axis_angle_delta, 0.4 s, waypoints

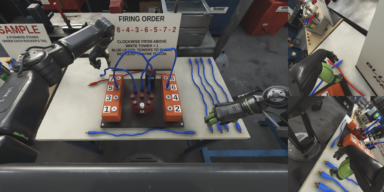R 279 -321 911, 1 -1 -100, 0 100 -1, 40, tips 15 19 124, 24 74 125, 6 74 125, -10 40 66, -21 39 59. L 608 229 947, -7 -18 -98, -3 -98 18, 47, tips 15 -16 124, 24 -77 125, 6 -78 125, -10 -41 66, -22 -39 59. Base. Head 0 57. Camera 93 -3 1429, 54 0 -84, 0 -100 0

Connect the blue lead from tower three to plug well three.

right position: 0.0 0.1 0.0; thumb: 0.0 0.0 0.0; index: 0.0 0.1 0.0; middle: 0.0 0.0 0.0; ring: 0.0 0.0 0.0; little: 0.0 0.0 0.0
left position: -0.9 2.7 -1.9; rotation: -0.66 -0.11 0.74 8.3; gripper: 4.7; thumb: 0.0 0.0 -0.1; index: 0.0 0.0 0.0; middle: 0.0 0.0 0.0; ring: 0.0 0.0 0.0; little: 0.0 0.0 0.0
base: 0.0 0.0 0.0
